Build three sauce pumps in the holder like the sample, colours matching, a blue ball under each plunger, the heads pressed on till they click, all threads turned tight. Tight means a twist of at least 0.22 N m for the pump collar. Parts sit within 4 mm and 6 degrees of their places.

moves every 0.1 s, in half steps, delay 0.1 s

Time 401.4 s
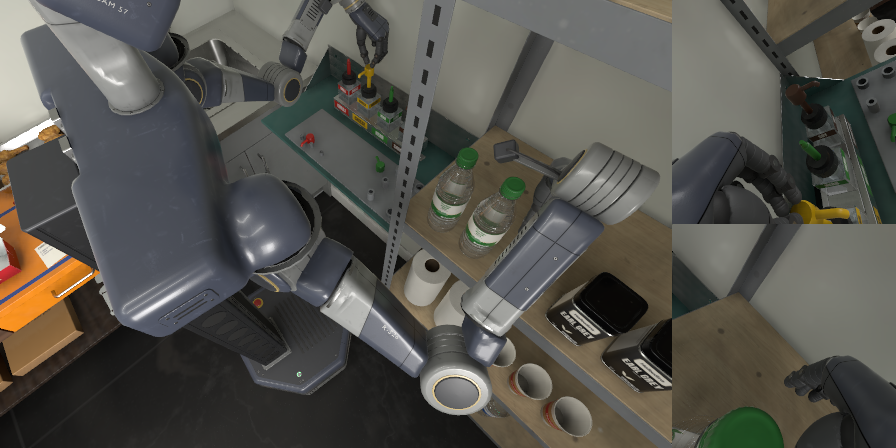C560 R575627328500600500558500581096t515488623i521606624m504606625r487607622l472604602e528630263 L510650466499600500412499548001t515462625i524445626m506448626r490460566l479461559e449641433

L498506499501500498500t500495500
L498510499t500495499i500503499m500503499r500500499
L496516498t501491497i499504498m500505497r500500497l500499498
L496520500t501490496i499505498m500505497l501500497
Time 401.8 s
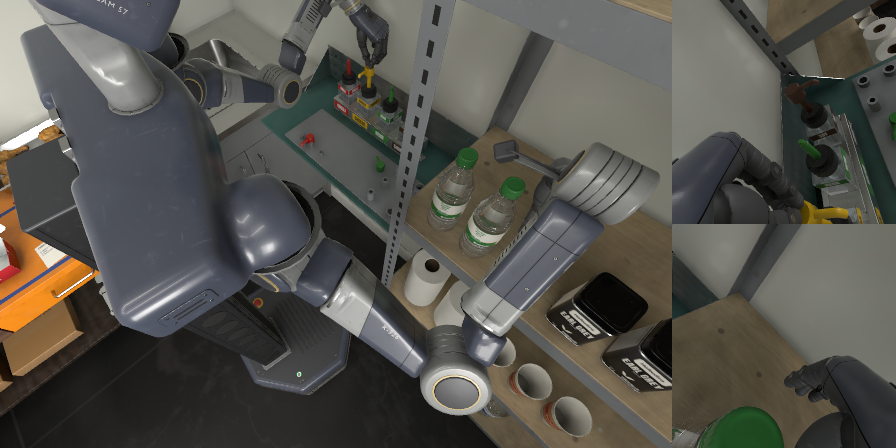C560 R574627327500600500558500581096t515488623i521606624m504606625r487607622l472604602e528630263 L510652466500600500412500548000t515459625i524449625m506450625r490460565l479461559e448642433

L496528500t501488495i499506498m499505497r500500497l501499497
L497534501r500500497l501499498
L497538501r500500497l501499498
L497542501r500500497l500500498
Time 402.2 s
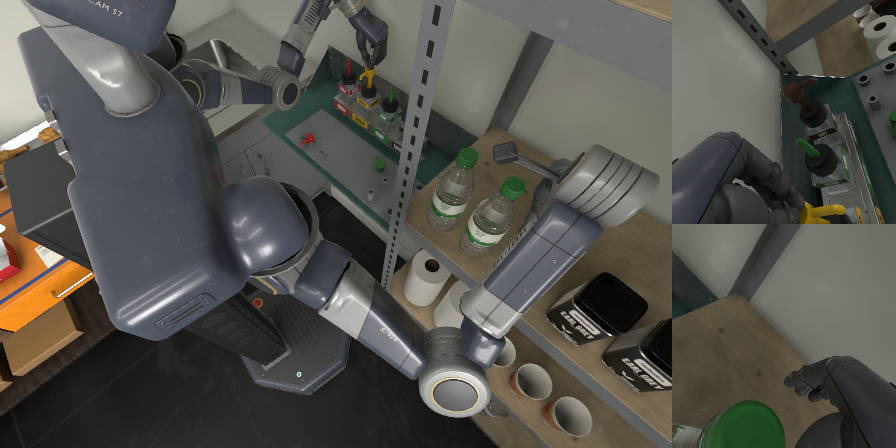C560 R574627327500600500558500581096t515488623i521606624m504606625r487607622l472604602e528630263 L510653466501600501412500548000t515457624i524451625m505451624r490460562l479460555e448643432

hold
Lr500499497l500500498
L497528503
L497520503
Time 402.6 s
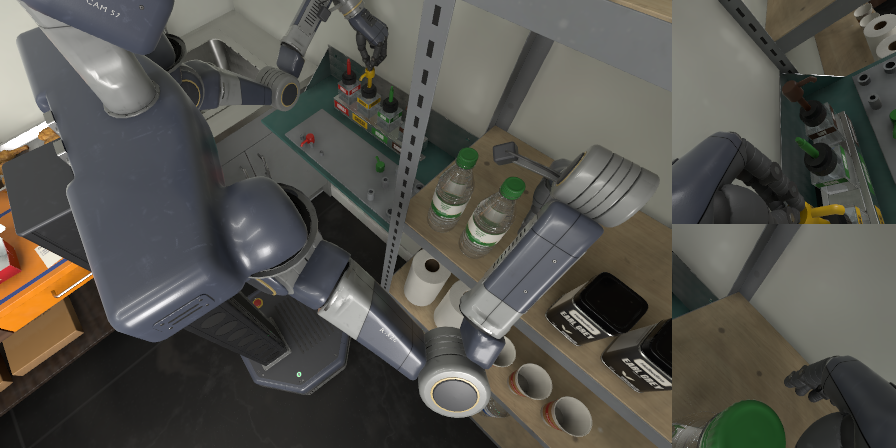C560 R574627327500600500558500582096t515488623i521606624m504606625r487607622l472604602e528630263 L510653466501600501412500548000t515457624i524451625m505451624r490459558l479460553e448643433

L497504501t501490497r500499498l500499498
L496490500
L496480500i498504498
L495476498r499499499l500499499
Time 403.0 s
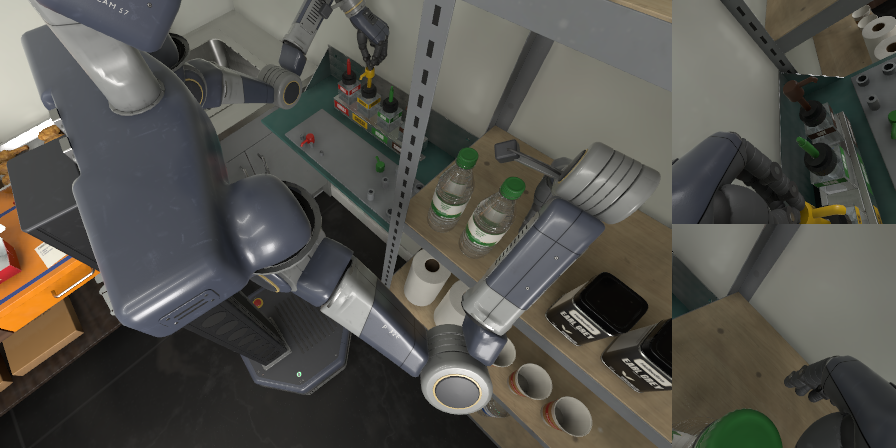C560 R575627328500600500558501581096t515488623i521606624m504606625r487607622l472604602e528630263 L510652466499600500412499548000t515457624i524450625m505451624r490458557l478459551e448642433

Lt501490496
L496494498
Lr500499500
hold
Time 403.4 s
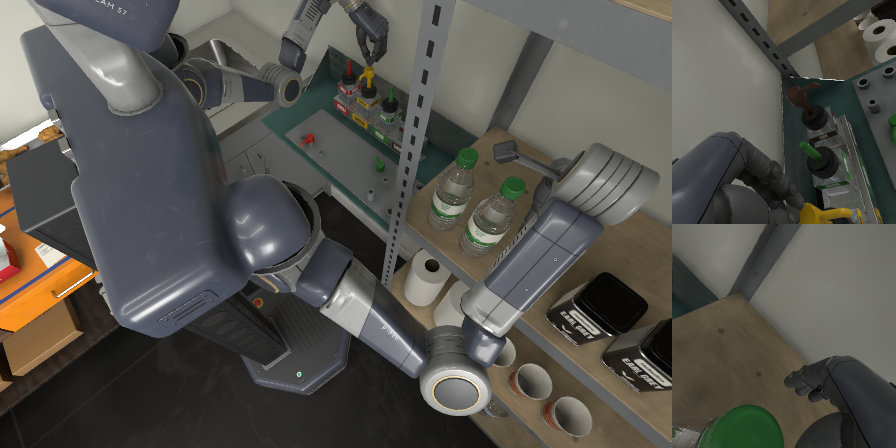C560 R574627327500600500558500581096t515488623i521606624m504606625r487607622l472604602e528630263 L510650466499600500412499548000t515457624i524450625m505451624r490457556l478458551e449641434

hold
Lt500498499i500501500m501501500r500499499
L496490494t500501500i500498501m501498501r499500500l500500501
L494476489500498500500t500512502i502487502m501486502r500502504
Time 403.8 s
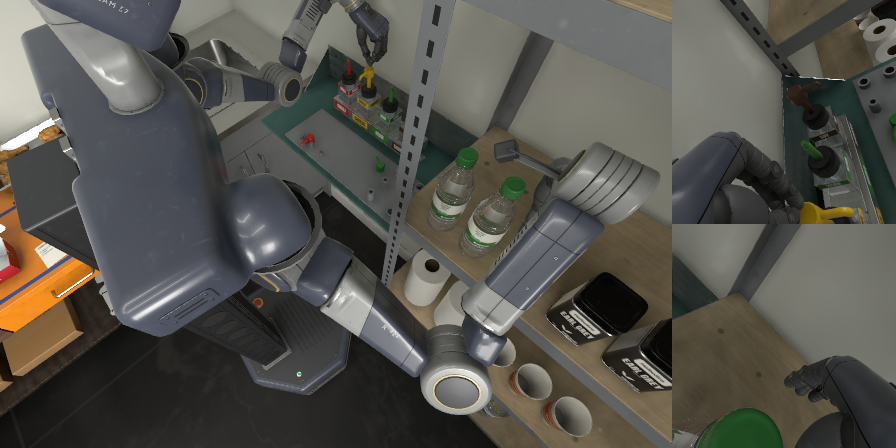C560 R575627328500600500558500581096t515488623i521606624m504606625r487607622l472604602e528630263 L510649466499600500412499548000t515458624i524449626m506450625r490457556l478458551e449641434

L494482469500492500500t500524501i502477501m501474501r500504506l501502505
L491504437500480500500t500527500i500474500m500472500r501502509l501503507
L490530416500472500500i499481498l501502506
L489548412500466500500r500499503l500501504
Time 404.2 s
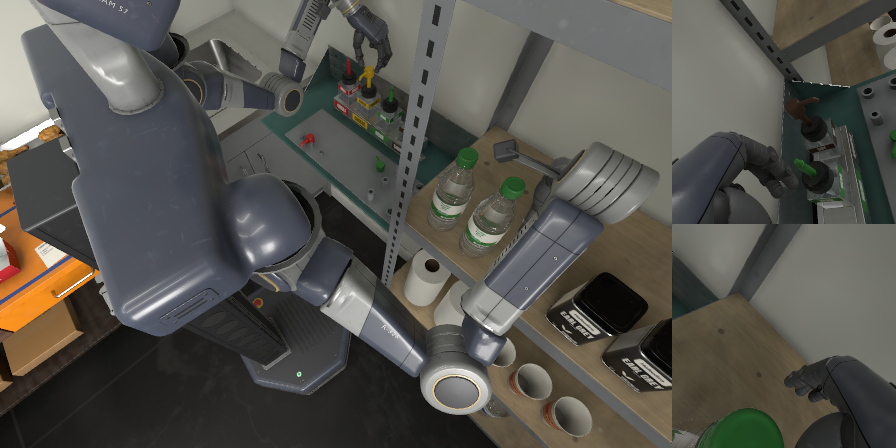C560 R575627328500600500558500581096t515488623i521606624m504606625r487607622l472604602e528630263 L509650454500600500407499536046t515484625i525423626m507422626r490460565l479461557e448650426

L495560414500464500500r500500502
L500564417500464500500
L508568420500464500500t500501500
L515570423500464500500
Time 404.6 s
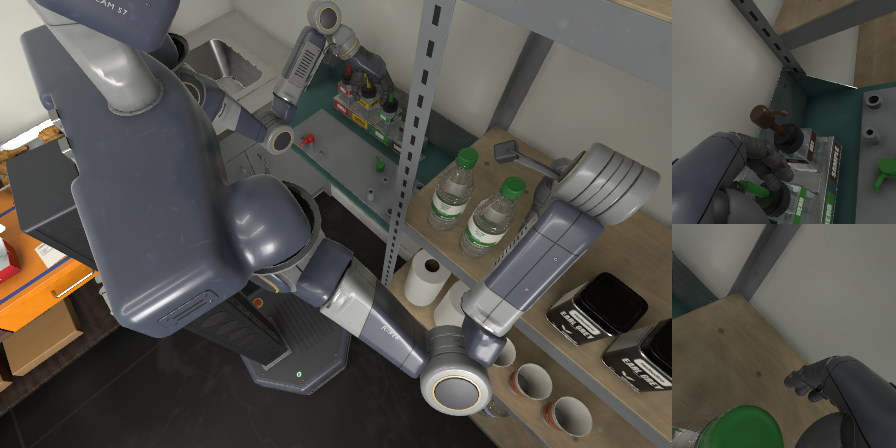C560 R574627327500600500558500581096t515488623i521606624m504606625r487607622l472604602e528630263 L509664435499600500400499508052t515487624i524420625m506419625r490460566l478461559e439665408

L521572428499464497500
L521576433499464497500
L520578437500466500500
L515578443500468500500
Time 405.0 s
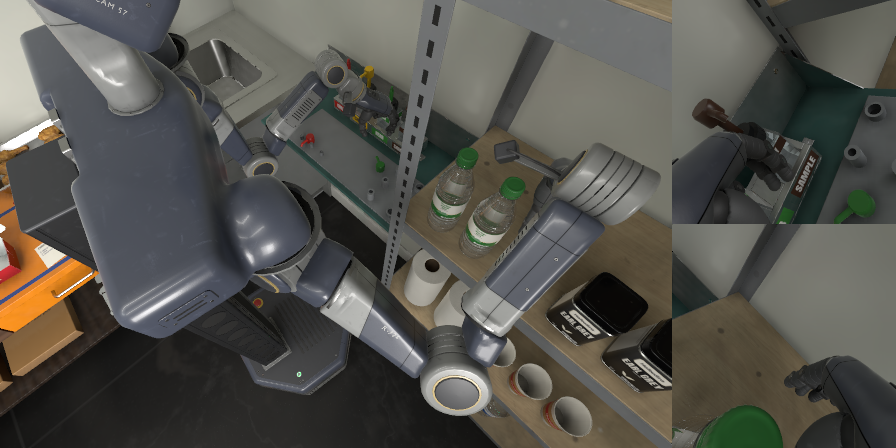C560 R575627327500600500558500581096t515488623i521606624m504606625r487607622l472604602e528630263 L514681420500600500402500481053t515487624i524420625m506419625r490460566l478461559e428672395

L508568453500476500500
L503550469500488500500
L500528485
L498510495
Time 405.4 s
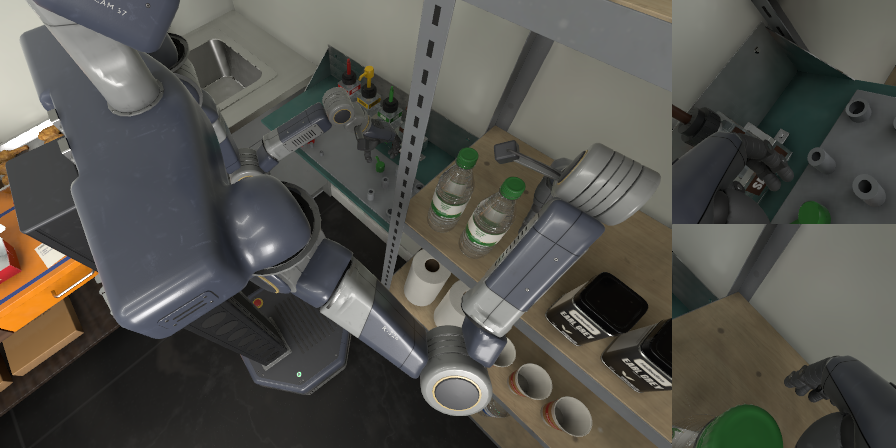C560 R575627327500600500558500581096t515488623i521606624m504606625r487607622l472604602e528630263 L516692413500600500405500470053t515487624i524420625m506419625r490460566l478461559e422674391

hold
hold
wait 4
L497506501t500494500i499505500m500505500
L497516501
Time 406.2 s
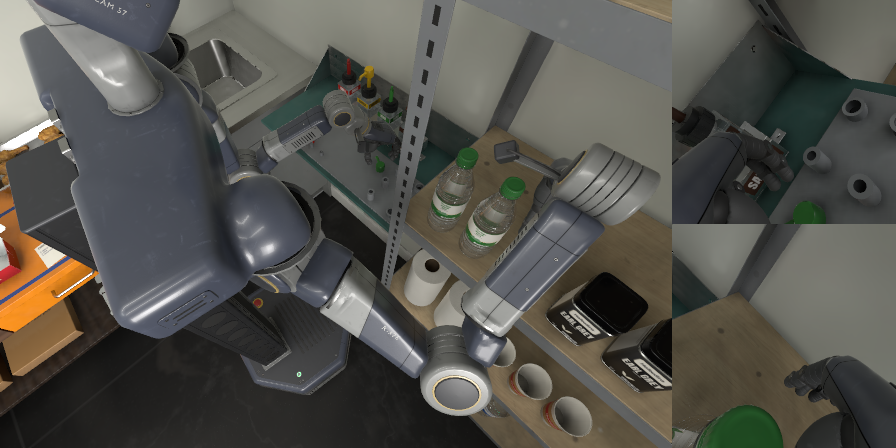C560 R575627327500600500558500581096t515488623i521606624m504606625r487607622l472604602e528630263 L516692412500600500404500471053t515487624i524420625m506419625r490460566l478461559e422674390

L497526501m500505500
L496530500t500496500i500504500m500505500
L497528501t500496500i500504500m500505500
L497520501m500505500
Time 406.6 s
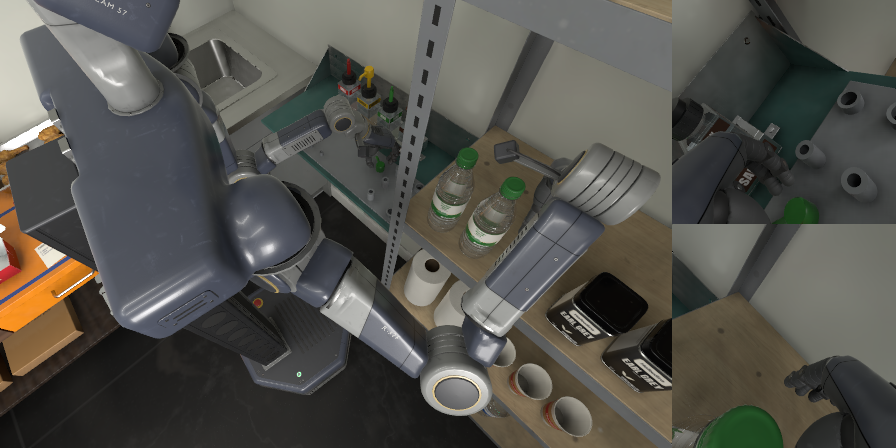C560 R575627327500600500558500581096t515488623i521606624m504606625r487607622l472604602e528630263 L516698412499600500404500471040t515481624i523426625m506426625r490460566l478461559e420674390

L496510498t500496500i500504500m500505500
L498502499t500496500m500505500
Lt500496500i500504500m500505500
Lt500496500i500503501m500505500
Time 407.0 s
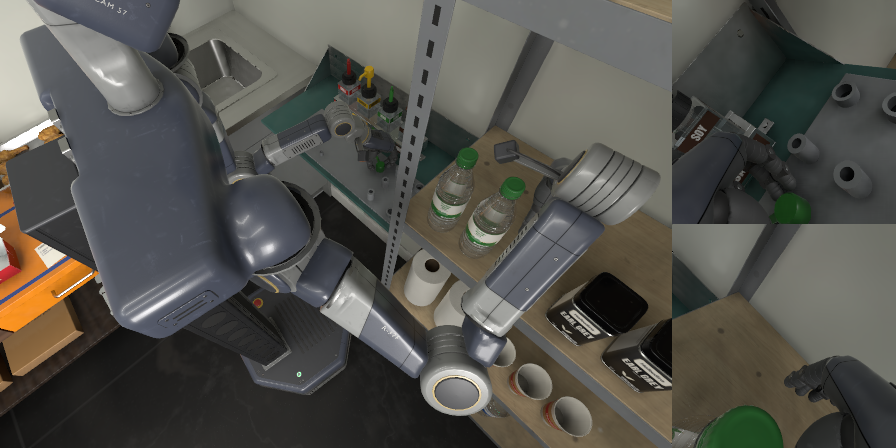C560 R575627327500600500558500581096t515488623i521606624m504606625r487607622l472604602e528630263 L516700412500600500404500471030t515477624i523430625m506433625r490460566l478461559e419675389

Lt500496500i500504501m500505500
Lt500496500i500504500m500506500
Lt500501500i500506500m500501500
L496500500i500506500m500500499
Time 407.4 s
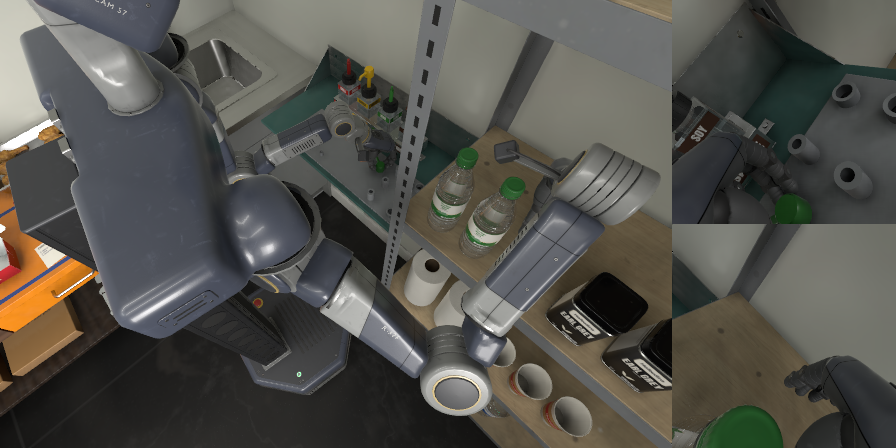C560 R575627327500600500558500581096t515488623i521606624m504606625r487607622l472604602e528630263 L516700412500600500404500471024t516474625i523435626m506437626r490460566l478461559e419675389

Li500503500
Lt501488498i500502499m500506498r500500499
Lt501483496i499504498m500508498r500500497l501499497
Lt501487497i499503498m500506498
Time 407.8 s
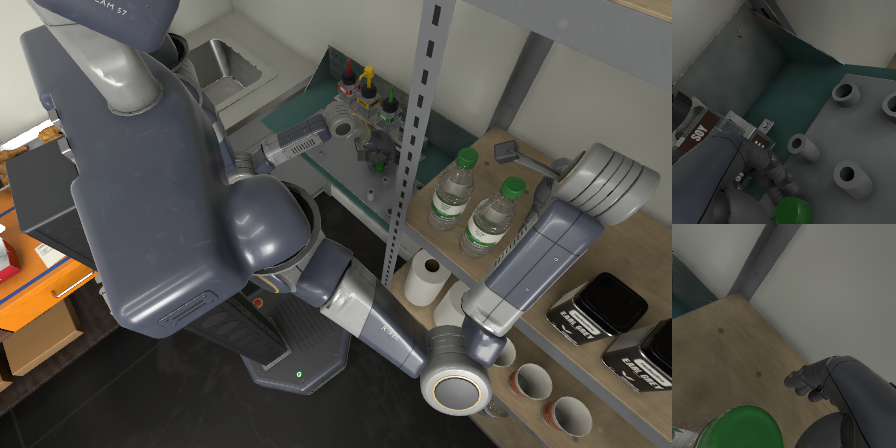C560 R575627327500600500558500581096t515488623i521606624m504606625r487607622l472604602e528630263 L516700412500600500404500471022t515474625i524437626m507438625r490460566l478461559e419675389

Lt501487497i499505498m499507498r500500497
Lt501485496i499507498m499508497r500500497l501500498
Lt501484496m499509497r500500497l500500498
Lt501483496r500500497l500500498
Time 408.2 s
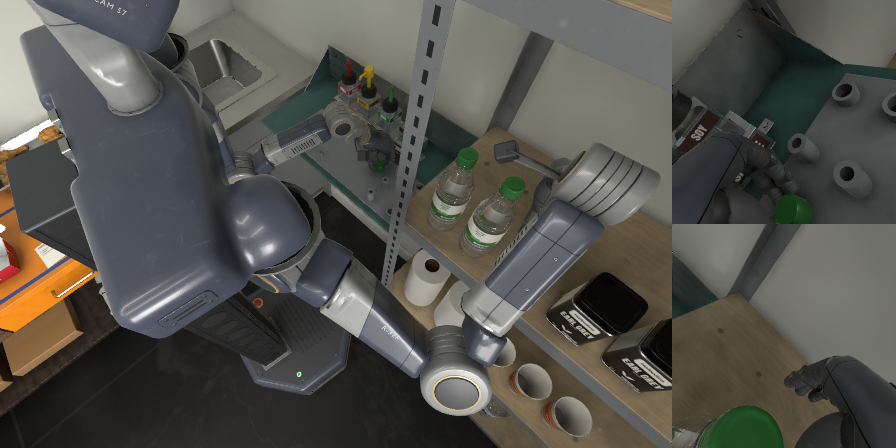C560 R575627327500600500558500581096t515488623i521606624m504606625r487607622l472604602e528630263 L516700412500600500404500471021t516473624i524437625m506438625r490460562l479460556e419675389

Li499507498r500500497l500500498
L497496501l500499498
L497484501501498498500r500499497l500499498
L499468502501494498500
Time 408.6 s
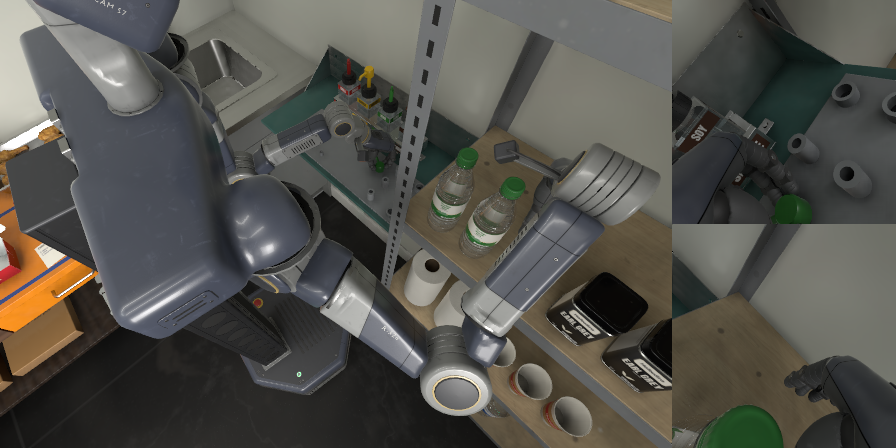C560 R575627327500600500558500581096t515488623i521606624m504606625r487607622l472604602e528630263 L516700412500600500405500470020t516473625i524437625m506438626r491460559l479460553e419675389

L499446506500480500500
L501426513500464500500t501484496m500509496r499499499l500499499
L505416524500450500500
L506414536500442500500t501482495i499508498m500510496r499499499
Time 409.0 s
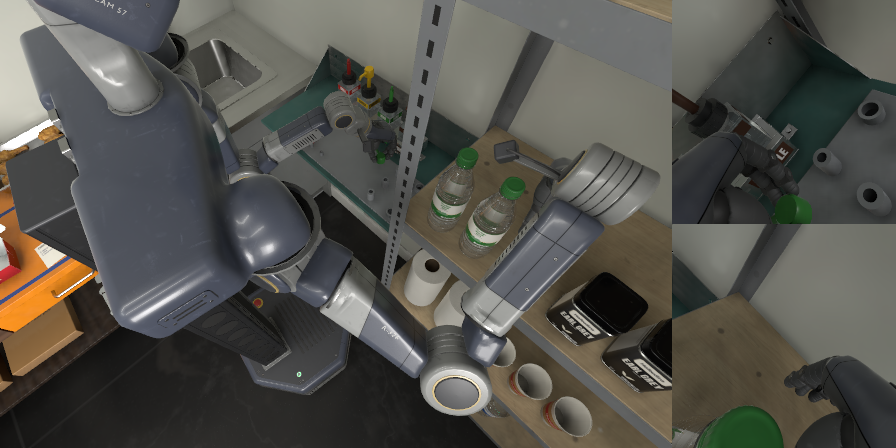C560 R575627327500600500558500581096t515488623i521606624m504606625r487607622l472604602e528630263 L516687414500600500412500452021t516473625i524437625m506438626r490459557l478459552e427673392

L507416547500438500500t501480494i499509497m500511495r500499499
L510422555500438500500t501478493i498510497
L512426560500440500500r500499499
L511430564500440500500
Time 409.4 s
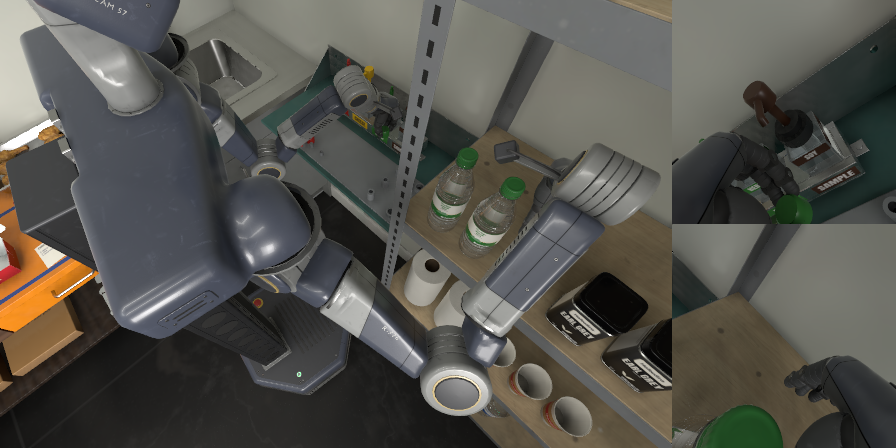C560 R575627327500600500558500581096t515488623i521606624m504606625r487607622l472604602e528630263 L519669425500600500443500418020t515473625i524437625m507438625r490458556l478458551e445665396

L510432566500438500500m499512495
L512434567500440500500
L512442567500446500500
L511456564502454501500
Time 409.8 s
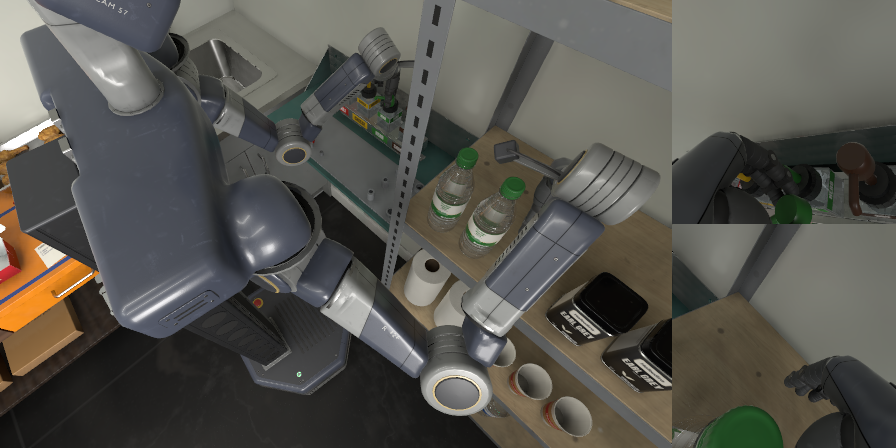C560 R575627327500600500558500581096t515488623i521606624m504606625r487607622l472604602e528630263 L522654439500600500486500401020t515473625i523437625m506438625r490457556l478458551e461652400

L508484550502470501500
L503508532500488500500
L498512514
L496504505501500498500
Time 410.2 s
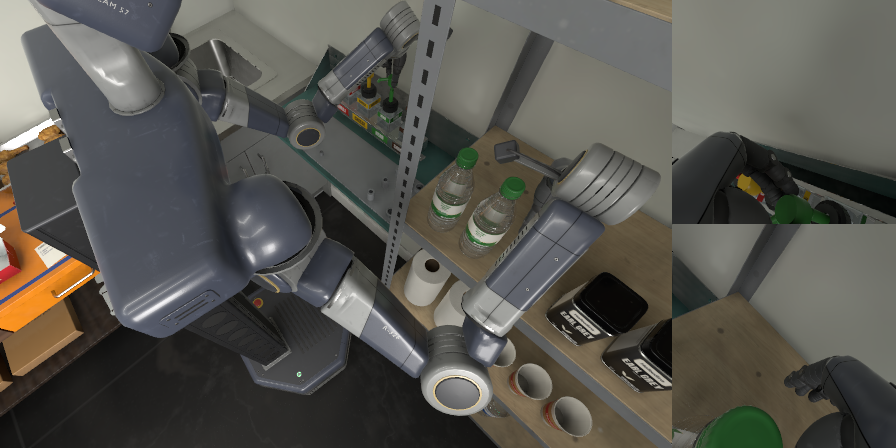C560 R575627328500600500558500581096t515488623i521606624m504606625r487607622l472604602e528630263 L524652449500600500505500400020t515473625i523437625m506438625r490457556l478458551e465647403

hold
hold
L498500499
L499502502499500502500
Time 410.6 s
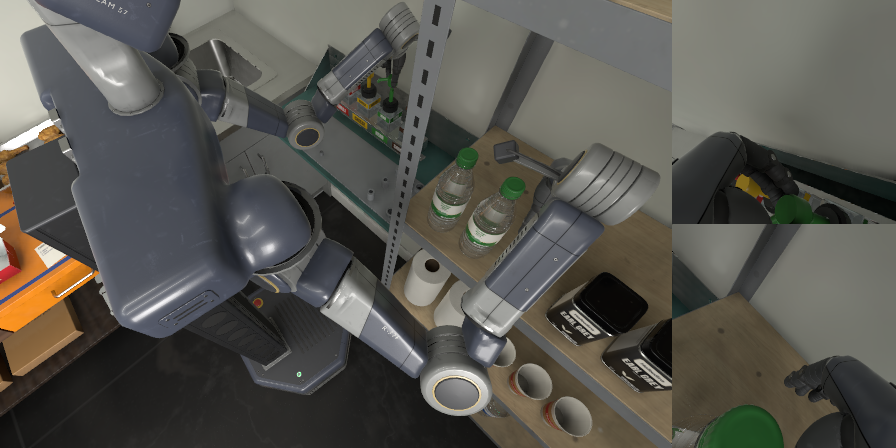C560 R575627327500600500558500581096t515488623i521606624m504606625r487607622l472604602e528630263 L524652449500600500505500400020t515473625i523437625m506438625r490457556l478458551e464647403

L498504504496500505500
L498506504493500506500
L497508501496500505500
L497508501
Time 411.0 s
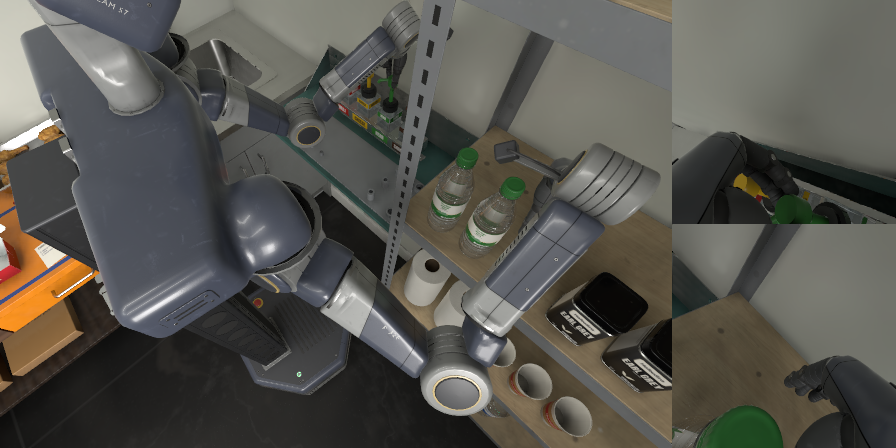C560 R575627327500600500558500581096t515488623i521606624m504606625r487607622l472604602e528630263 L524654449497600497505497400020t515473625i523437625m506438625r490457556l478458551e465646404

L497508501
L496510500
L496512500
L496512500
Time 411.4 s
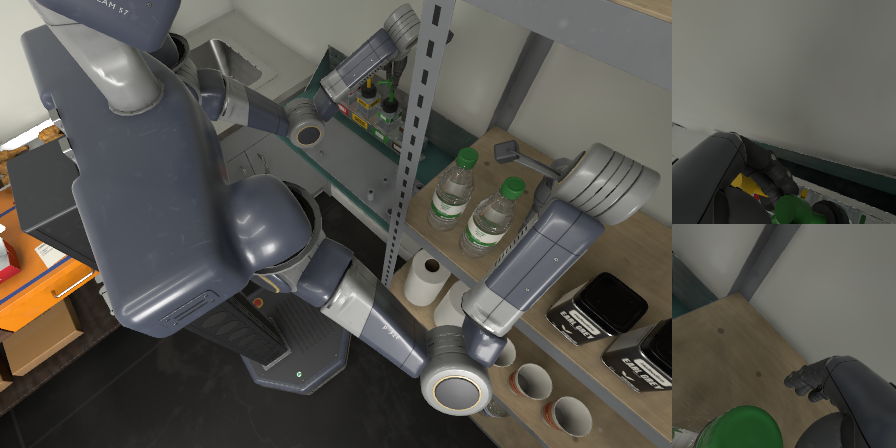C560 R575627327500600500558500581096t515488623i521606624m504606625r487607622l472604602e528630263 L524656450496600497505498400020t515473625i523437625m506438625r490457556l478458551e465647403

L497514501497500501500
L497514501
hold
hold
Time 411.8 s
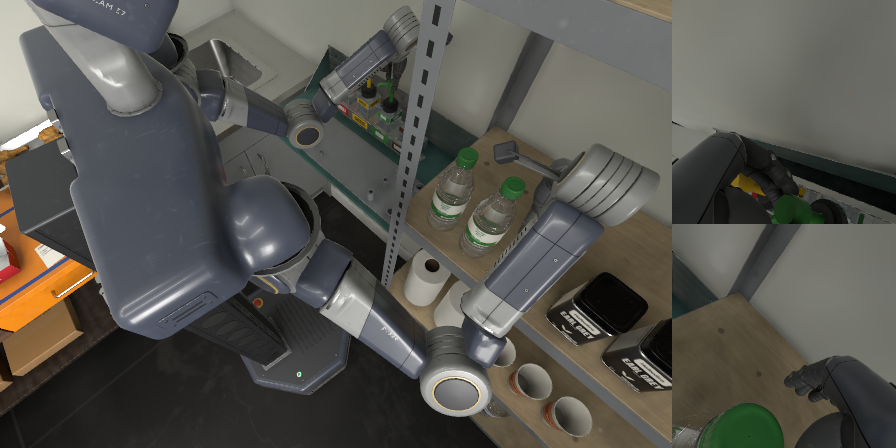C560 R574627327500600500558500581096t515488623i521606624m504606625r487607622l472604602e528630263 L524656449496600497505497400020t515473624i523437625m506438625r490457556l478458551e465647403

Lt501489497i500505498m500506497
L496512500t500499500i500500501m500501500
Lt500501500i500498500m500498500
Lt500502500i499497500m500497501
Lt500503500i500496500m500496500
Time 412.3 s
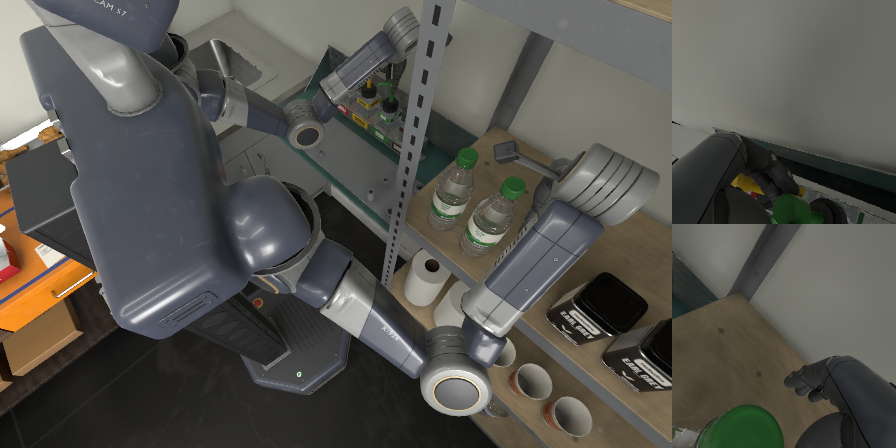C560 R575627327500600500558500581096t515488623i521606624m504606625r487607622l472604602e528630263 L524658450496600496505497400024t515475625i523436626m506437625r490457556l478458551e464647403

L498496499t500507500i500491500m500489500r500501502l500501501
L496480498t500505500m500491500r500503503l500500503
L496466500t500502500r500502506l500501504
L497460501r500501504
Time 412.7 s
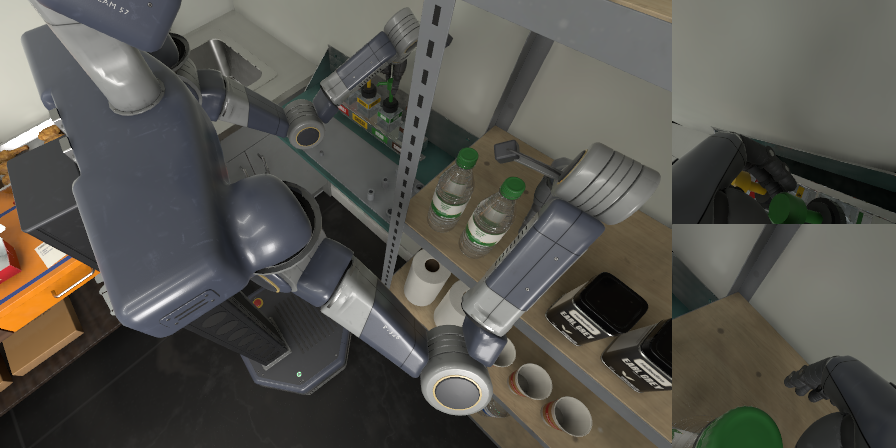C560 R575627327500600500558500581096t515488623i521606624m504606625r487607622l472604602e528630263 L524656449496600496505497400038t515481625i523427626m506428625r490459558l478459553e465646404

L497464501l501502505
L497478501r500500502l501502503
Lr500500502l501501503
Lr500500502l500500502
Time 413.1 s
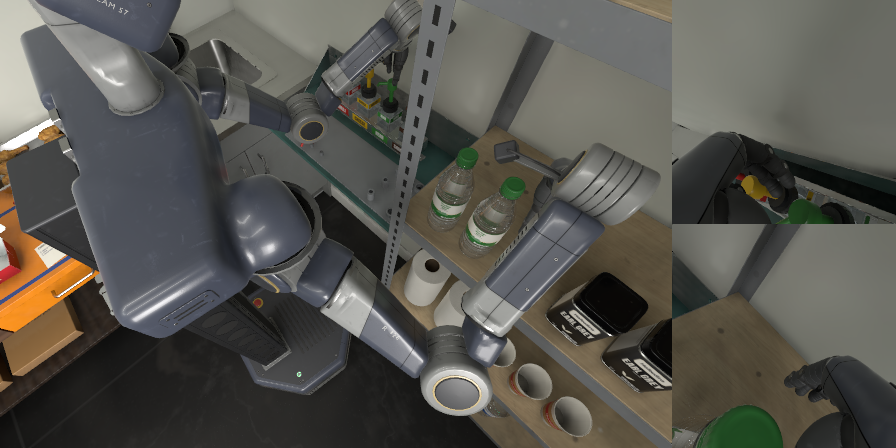C560 R575627327500600500558500581096t515488623i521606624m504606625r487607622l472604602e528630263 L525650449496600496505497400038t515480625i523426625m506427626r490460563l479461558e467643404

Lr500500502
Lt500495500i500504500m500505500r500500503
L495500502501500498500t500494500i500505500
Lt500494500i500505500m500506500
L495500502503500499500t500495500i500505500m500506500
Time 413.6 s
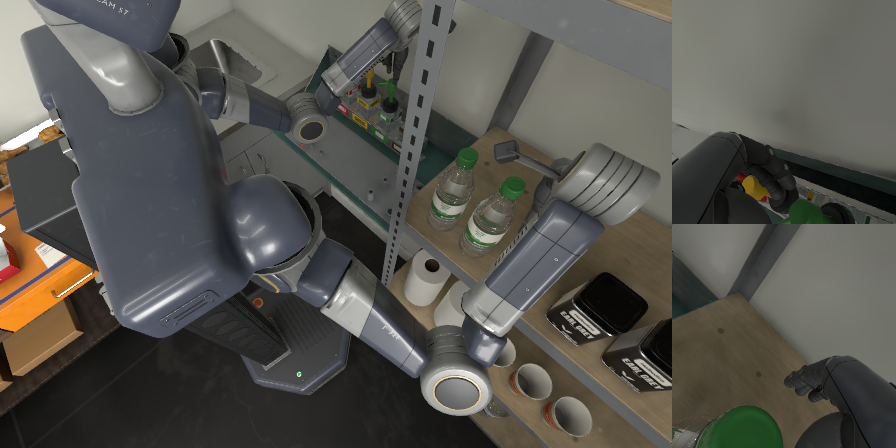C560 R575627327500600500558500581096t515488623i521606624m504606625r487607622l472604602e528630263 L524650450497600497505497400030t515475625i523430625m506431626r490460566l478461559e467644404

L495500502503500499500t500495500i500505500m500506500
L494500499502500496500t500495500i500505500m500506500
L494502499t500495500i500505500m500506500
L495502502501500498500t500495500i500505500m500506500
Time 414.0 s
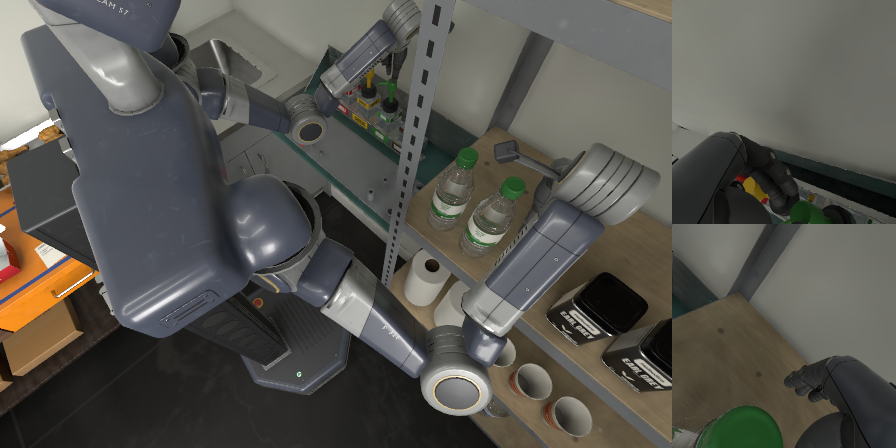C560 R575627327500600500558500581096t515488623i521606624m504606625r487607622l472604602e528630263 L524650450498600498505498400018t515470625i523436626m506438626r490460566l478461559e466645404

L495500502501500498500t500495500i500505500m500506500
L495500502501500498500t500495500i500506500m500506500
L495500502501500498500t500495500i500506500m500506500
L495500502503500497500t500494500i500506500m500505500
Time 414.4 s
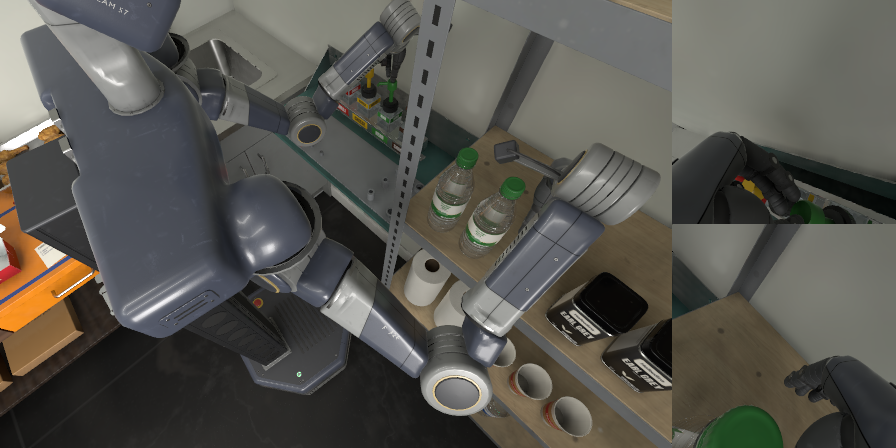C560 R575627327500600500558500581096t515488623i521606624m504606625r487607622l472604602e528630263 L524651450499600499505499400005t515464625i523442626m506446626r490460566l478461559e465646404

Lt499494500i500506500
L496506500t500497499i500503499m500503499
L496514500t500493497i499505498m500504498r500500498l501500499
L496518500t501491497i499505498r500500497l501500497
